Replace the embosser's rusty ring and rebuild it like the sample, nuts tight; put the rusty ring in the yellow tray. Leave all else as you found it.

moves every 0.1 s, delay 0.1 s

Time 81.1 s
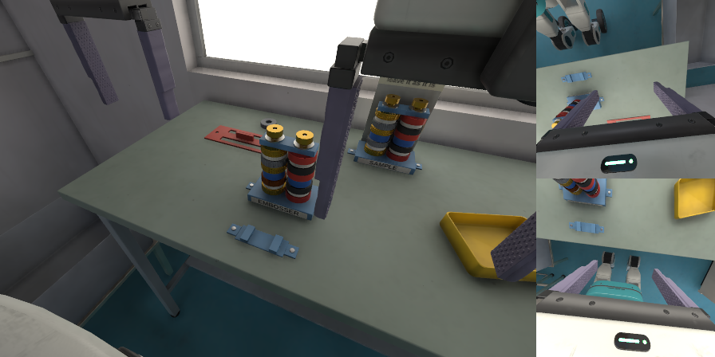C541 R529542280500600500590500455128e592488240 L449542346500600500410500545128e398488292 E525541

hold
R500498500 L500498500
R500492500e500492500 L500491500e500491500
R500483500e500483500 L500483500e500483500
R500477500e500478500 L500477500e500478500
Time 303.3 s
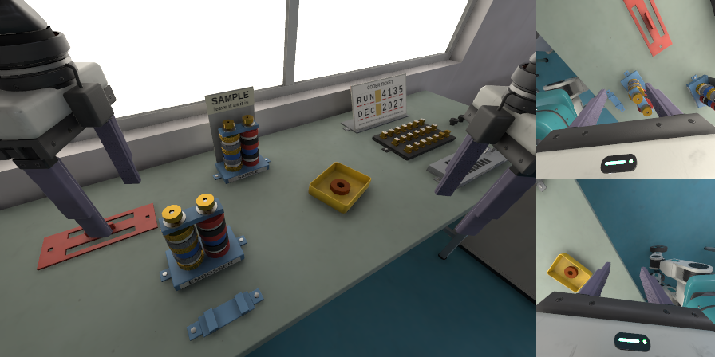C542 R575572310500600500483500401069e627512256 L447563310500600500500500600090e385505268 E496541

done
